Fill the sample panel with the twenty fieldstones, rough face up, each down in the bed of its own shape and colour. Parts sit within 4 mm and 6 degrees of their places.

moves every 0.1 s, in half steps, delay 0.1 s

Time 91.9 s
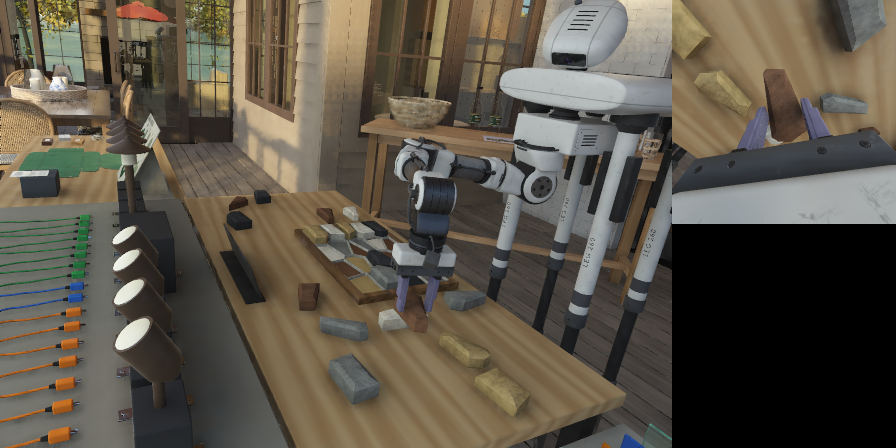C520 R548618460497600499402497483046e553560554

R503500647501488502500e499488648
R503500647501490502500e510494645
R505500646501490502500e522496646
R505500646501488502500e535500645
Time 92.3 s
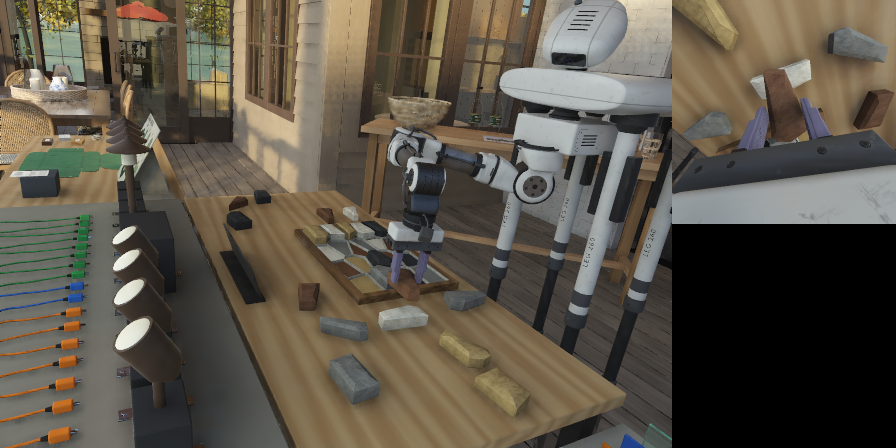C520 R548618490494600499403494475046e555558585

R504498646501488504500e547502644
R503500647501488502500e561506646
R503500647501490502500e575508641
R503504647501490502500e589512637
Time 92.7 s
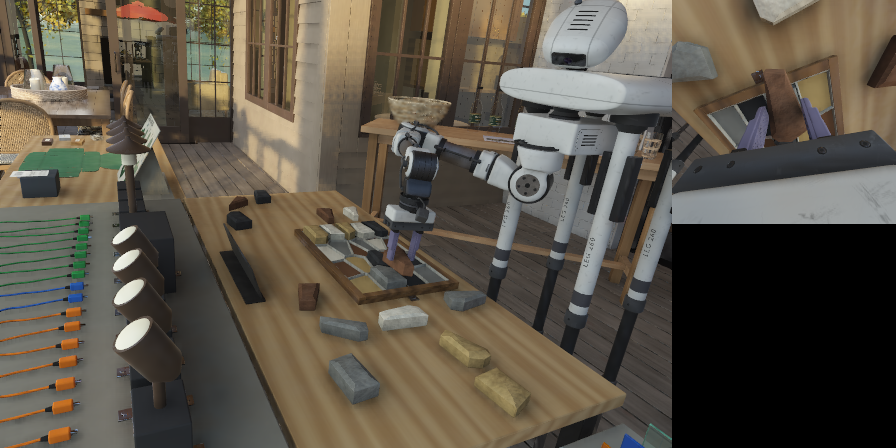C520 R549618516492600498406492468046e563559607

R504508646501488504500e601516628
R504510635501488504500e605518612
R504512621501490502500e600524592
R503508583e572514558
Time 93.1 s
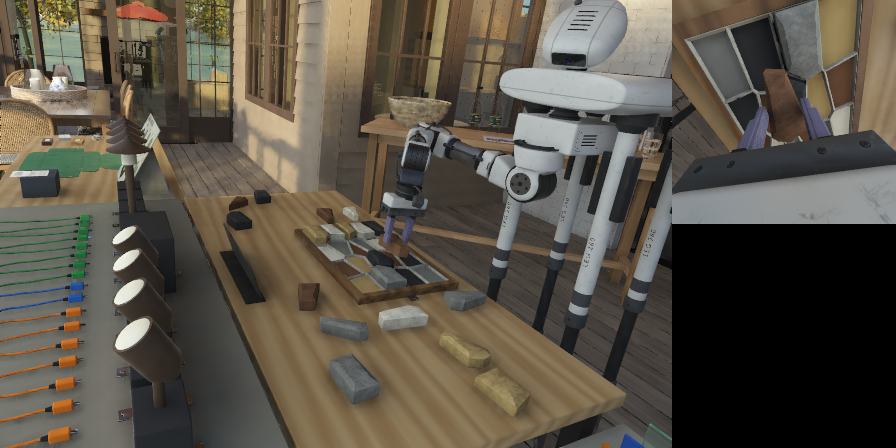C520 R550620548489599497409489459046e588564637

R503506546500498500500e542506529
R502502517
hold
hold
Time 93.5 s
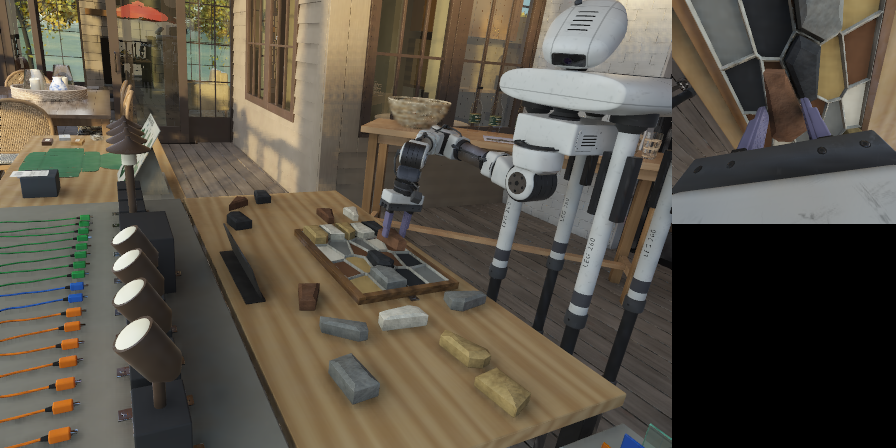C520 R551621557489599497410489458046e594565641

hold
R500514500500498500500
R502532499
R502540499
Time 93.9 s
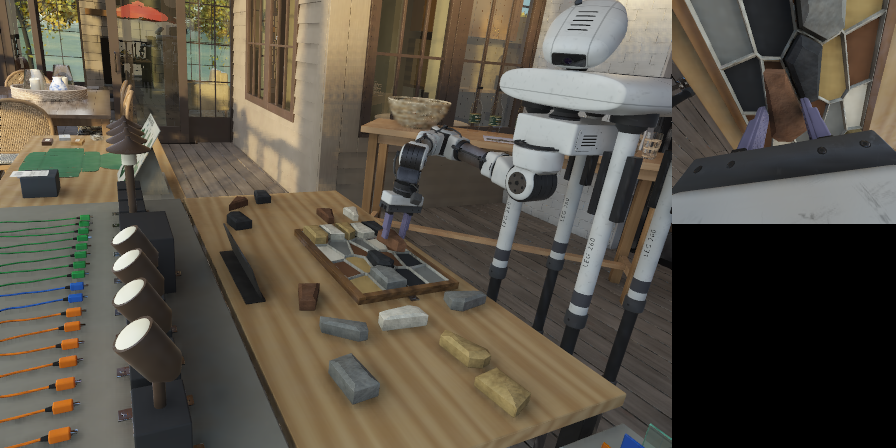C520 R551624557489599497410489457046e594566641

R502538499
R502532501
R500524500
R500514500
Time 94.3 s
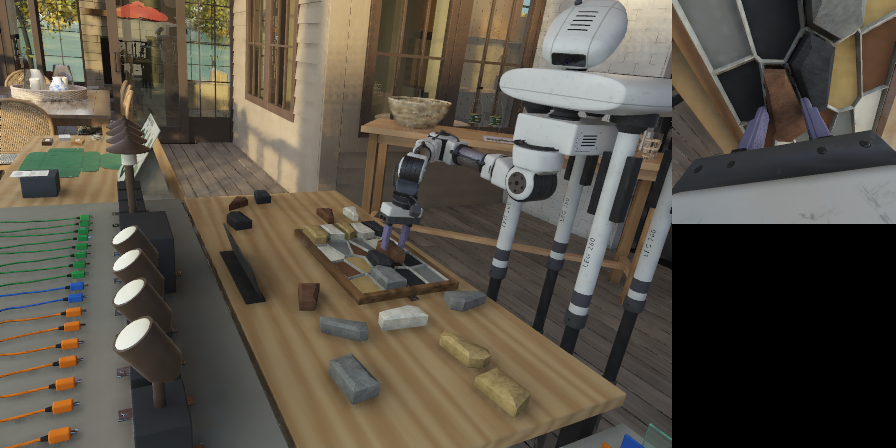C520 R551631557489599497410489457046e593570641

R500510500500500500510
R500506500500500500503
R500500500502500501507
R500486500
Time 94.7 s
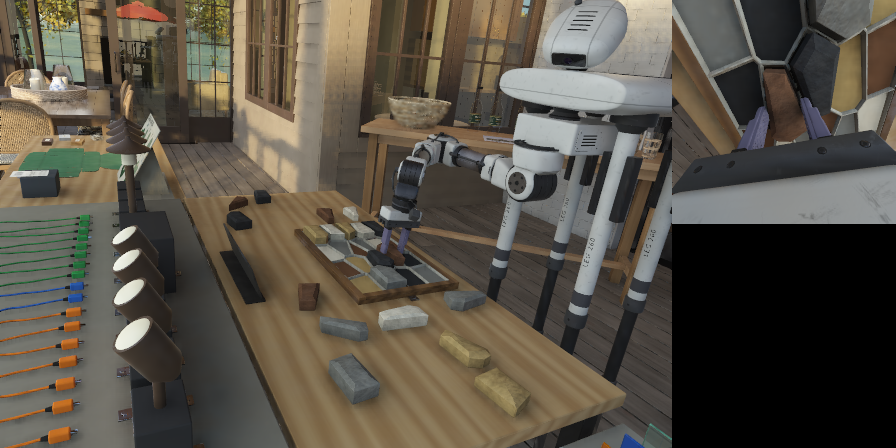C520 R551633556489599497410489457046e593571641

R500476500
R500480500
hold
hold
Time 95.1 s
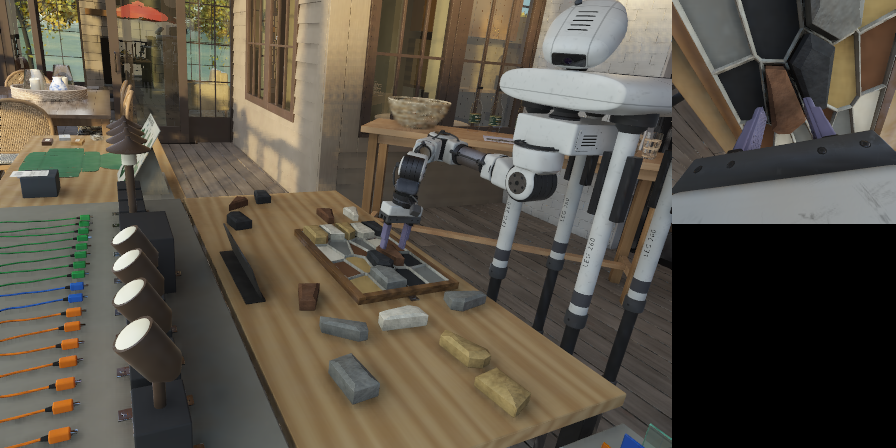C520 R551629557489599498410489457053e593569641

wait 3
R498492499e500492500
R495484505500500500518e504484501
R486472523
R473466549501502498500
